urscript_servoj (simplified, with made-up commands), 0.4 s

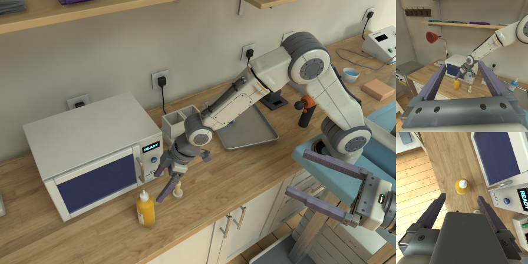R joints 23 35 103 0 16 1, 781 -401 200, 40 -17 -90, -40 -92 0, 80. L joints -11 -2 132 111 61 55, 643 -88 513, 40 -91 -7, -90 -41 16, 80. Torso joints 871. Camera 1011 72 937, -43 -57 -70, -83 56 6
right: servoj([0.4064, 0.6083, 1.7941, -0.0059, 0.2868, 0.0090])
right: rq_move(0)
left: servoj([-0.1913, -0.0326, 2.3039, 1.9355, 1.0707, 0.9585])
left: rq_move(0)
set_torso([0.871])

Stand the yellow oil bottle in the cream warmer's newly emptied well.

right: servoj([0.4093, 0.7827, 1.6734, -0.0015, 0.2328, 0.0029])
